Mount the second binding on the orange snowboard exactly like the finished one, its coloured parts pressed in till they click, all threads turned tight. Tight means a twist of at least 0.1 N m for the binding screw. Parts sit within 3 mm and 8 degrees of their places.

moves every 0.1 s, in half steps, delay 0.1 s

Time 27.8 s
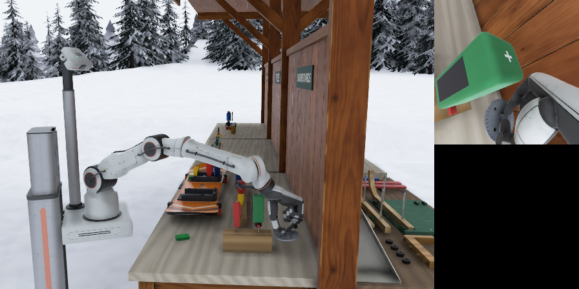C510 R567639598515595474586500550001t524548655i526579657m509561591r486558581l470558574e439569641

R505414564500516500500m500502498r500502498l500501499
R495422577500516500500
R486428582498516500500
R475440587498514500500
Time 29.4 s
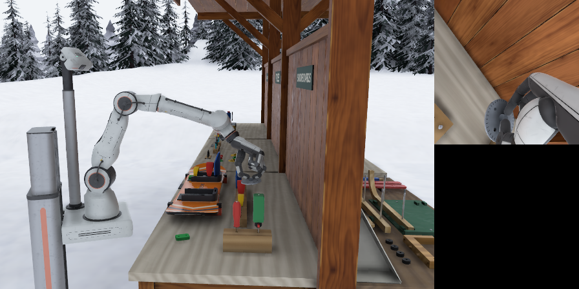C510 R536612668502595470600499505002t524548655i526579657m509564589r486560580l469559572e400528677

R433520581499518504500
R435522579501518504500
R433524579500518502500
R433526579500518502500
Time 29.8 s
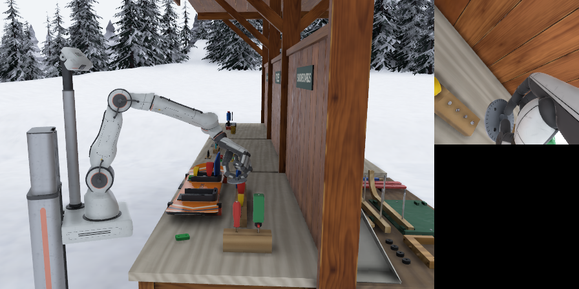C510 R521617686498595469600499492002t524548655i526579657m509564589r486560580l469559572e392526681

R433528579501518504500
R432530577501520504500
R432532577501520504500
R434534577501520504500
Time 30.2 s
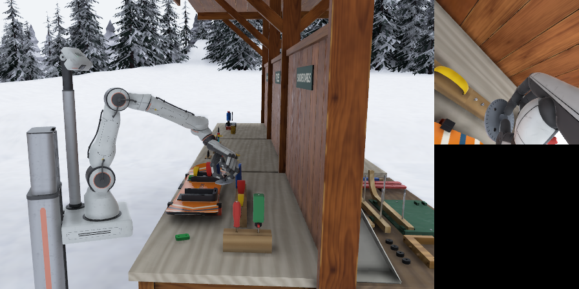C510 R505623706494595470597499476002t524548655i526579657m509564589r486560580l469559572e388525686

R436536575499520504500
R436536577501520504500
R438536576500520502500t502510495r499501499
R438540576500520502500
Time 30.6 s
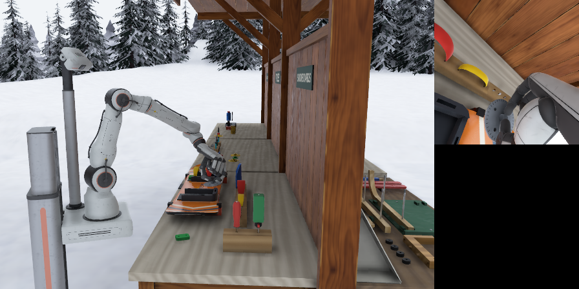C510 R492630721490595471593499464002t524548655i526579657m509564589r486560580l469559572e389526690

R438542576501520504500
R442540573501520504500
R449540572501518504500
R461534557501514504500
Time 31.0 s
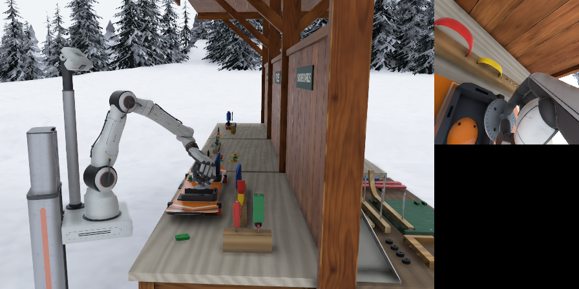C510 R479639737487595473587498451002t524548655i526579657m509564589r485561579l469560572e392529700

R472524541501510504500
R484512520503506504500
hold
hold
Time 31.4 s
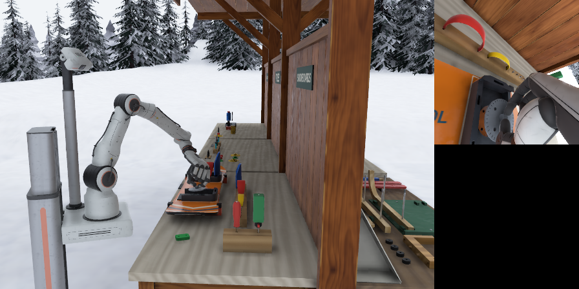C510 R473644747484595474583499445002t524548655i526579657m509564589r485561579l469560572e395533708

hold
hold
hold
R501498496
R501500494
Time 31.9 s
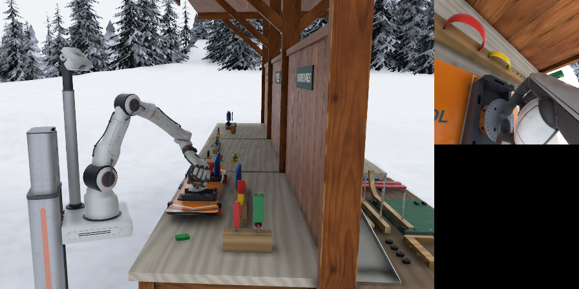C510 R473644747483595474583500445002t524548655i526579657m509564589r485561579l469560572e395533707

hold
hold
hold
R502506498499504504500
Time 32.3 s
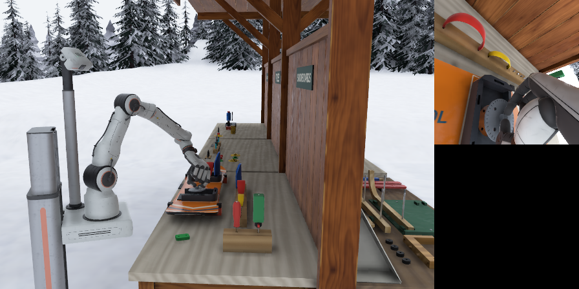C510 R473645747483595475583500445002t524548655i526579657m509564589r485561579l469560572e395533707

R502516500496508511500
R504524499497508515500
R504524499497508515500
R502520498498506511500
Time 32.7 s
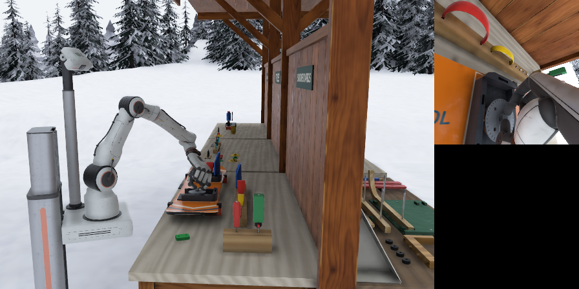C510 R473649747473593474580506440002t524548655i526579657m509564589r485561579l469560572e399536711

R502516498499504506500
R500512500
R502508502
R502504502
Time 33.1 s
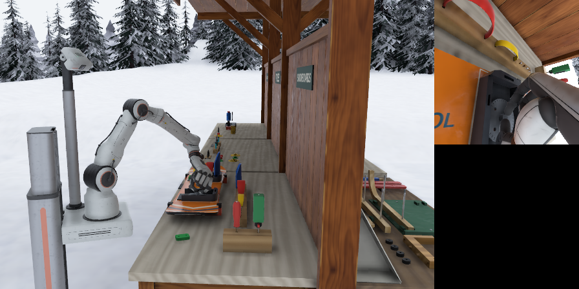C510 R473652747468591473578509438002t524548655i526579657m509564589r485561579l469560572e403539714

R500500500504500497500
R498500498507500496500
R497500496509500494500
R497500495507500494500
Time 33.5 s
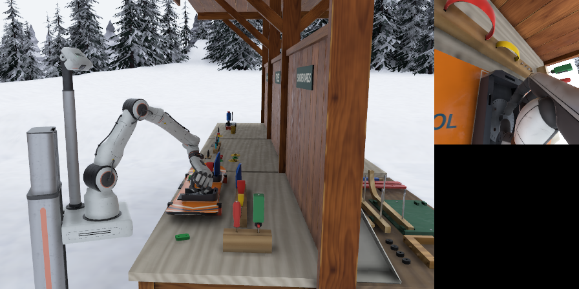C510 R474653748470592476578509438002t524548655i526579657m509564589r485561579l469560572e403539713

R497500495507500494500
R497502495507500494500
R497500495507500494500
R497498495505500497500
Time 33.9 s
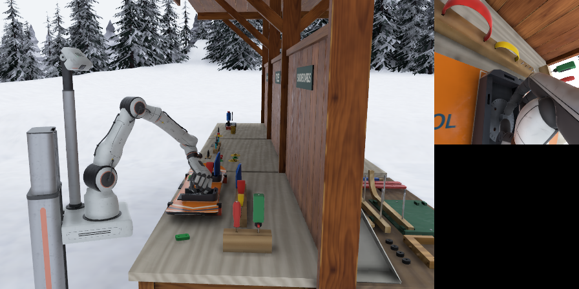C510 R473654747475595482579509439002t524548655i526579657m509564589r485561579l469560572e400536710

R498496492
R498496492
R498496492
R497500495
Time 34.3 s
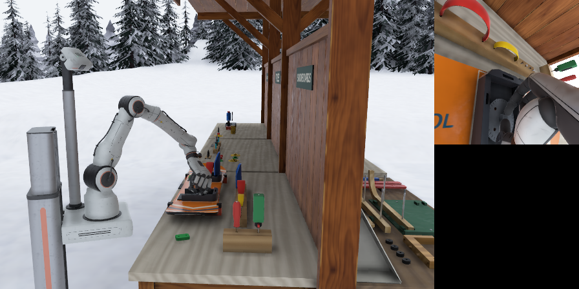C510 R473654746475595483579510439002t524548655i526579657m509564589r485561579l469560572e399535709

R499502496
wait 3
Rt501505498i501496499
Rt501500500i500499500
Rt500499500i500501500
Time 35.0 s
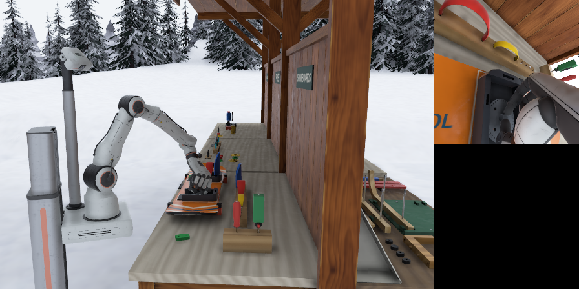C510 R473654746475595483579510439002t524548655i526579657m509564589r485561579l469560572e400535709

R498500498t500498500i500502500
Rt500497500i500503500
Rt500497500i499503500
Rt500495500i499508500m500499506r500500504l501497503
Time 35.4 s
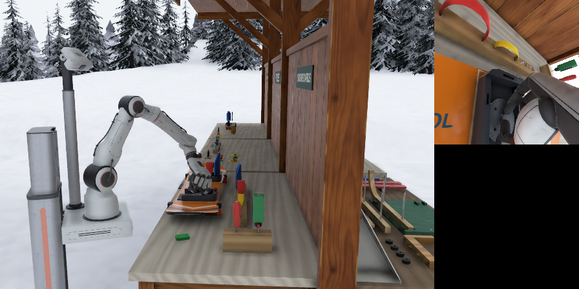C510 R473654746475595483579510439006t524545655i526582657m509564589r485561579l469560572e400535709

Rt500498500m500499508r500498505l500498504
Rt500501500m500501510r500497510l501497508
Rt500502500m499500509l500500505
Rm499499508r500500505l501499503
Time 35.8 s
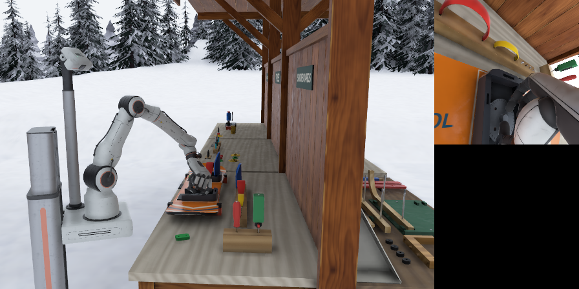C510 R473654746475595483579510439011t524544655i525589657m509563598r486558587l469556579e400535709

Rm500500503r500500503l501500502
Rm500500503r500500503l501500502
Rm500500502r500500503l501500502
Rr500500502l500500502
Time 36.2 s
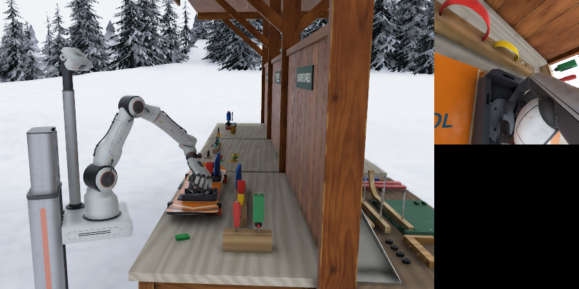C510 R473654746475595483579510439010t524544655i525589657m509562604r486558592l469556582e400535709

R499486496r500499502l500500502
R501464496l501500502
R511448483500494500500l501499501
R528444459498488500500l501499501
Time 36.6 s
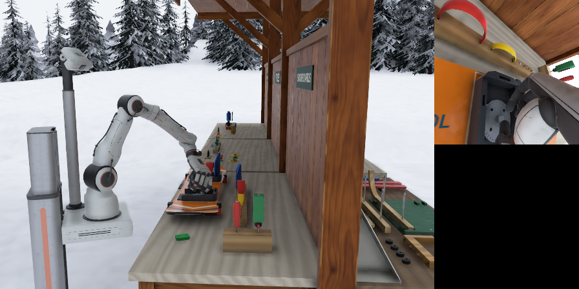C510 R474648745475595482580509440010t524544655i525589657m509562605r486557594l470556584e398533706

R546454435498484498500
R559470422497480496500
R564484415497478496500
R566494413497478496500
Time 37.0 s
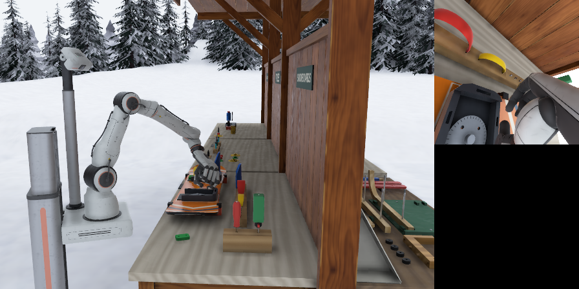C510 R487641729479595477587508452010t524544655i525589657m509562605r486557594l470555585e396530697

R566500413497478496500
R566504413499478494500
R564508413499480494500
R564512413499480494500
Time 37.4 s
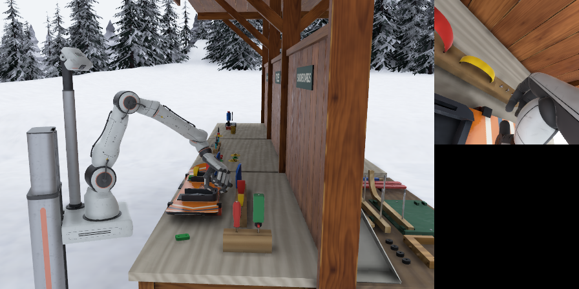C510 R500642713484595474594506465010t524544655i525589657m509562605r486557594l470555585e397529692

R564518415498478492500
R562520416498478492500
R560524416499478494500
R559526420499480494500
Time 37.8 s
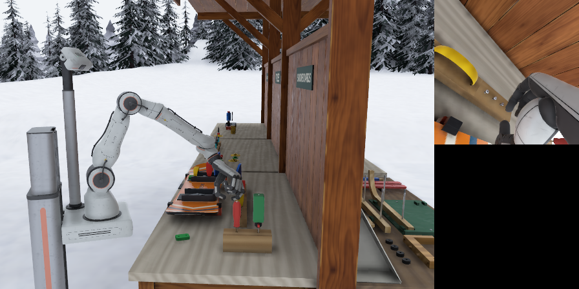C510 R516646692491595471598504483010t524544655i525589657m509562605r486557594l470555585e403530686

R553528430499482494500
R537526452499486494500
R521520471499492494500
R506508489
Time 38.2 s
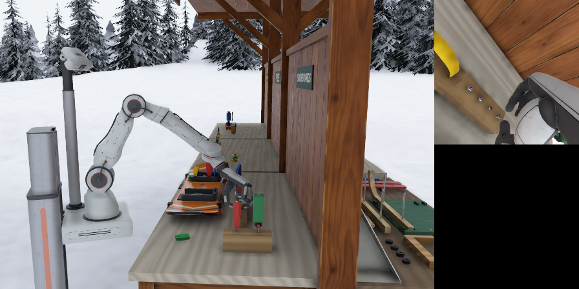C510 R525652681496595469600502492010t524544655i525589657m509562605r486557594l470555585e408532683

hold
R498498500
hold
R502506502
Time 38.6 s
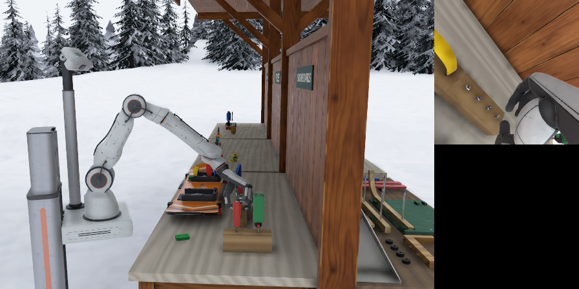C510 R525652680498595469600500493010t524544655i525589657m509562605r486557594l470555585e408532682

R508518500
R510526500
R506524499500498500500
R500514500
